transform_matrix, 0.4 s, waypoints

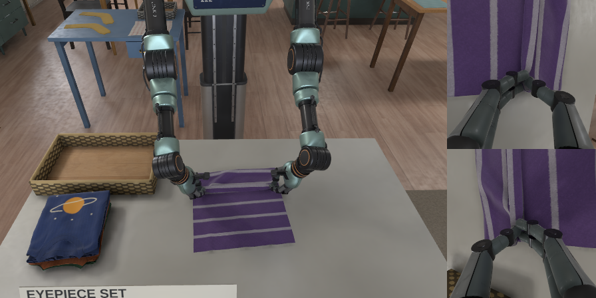R 435 -130 33, -35 35 -87, 93 0 -38, 0, tips 0 -9 145, 12 -1 146, -12 2 147. L 440 135 31, -36 -33 -88, -93 0 38, 0, tips 0 13 145, 12 3 145, -12 -1 147. Base. Camera 1181 -115 872, -75 7 -66, 9 100 0
right matrix: 0.133 0.927 -0.351 0.435 0.936 -0.002 0.352 -0.130 0.326 -0.375 -0.868 0.033; gripper: 0.000; thumb: 0.000 -0.009 0.145; index: 0.012 -0.001 0.146; middle: -0.012 0.002 0.147
left matrix: 0.121 -0.926 -0.356 0.440 -0.945 0.002 -0.327 0.135 0.304 0.376 -0.875 0.031; gripper: 0.000; thumb: 0.000 0.013 0.145; index: 0.012 0.003 0.145; middle: -0.012 -0.001 0.147
base: 0.000 0.000 0.000

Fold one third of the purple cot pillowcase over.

right matrix: 0.133 0.928 -0.348 0.435 0.936 -0.002 0.351 -0.130 0.325 -0.373 -0.869 0.034; thumb: 0.000 -0.003 0.143; index: 0.012 -0.004 0.144; middle: -0.012 -0.004 0.144
left matrix: 0.121 -0.927 -0.356 0.439 -0.946 0.001 -0.324 0.135 0.300 0.376 -0.877 0.031; thumb: 0.000 0.009 0.143; index: 0.012 0.004 0.145; middle: -0.012 0.004 0.144
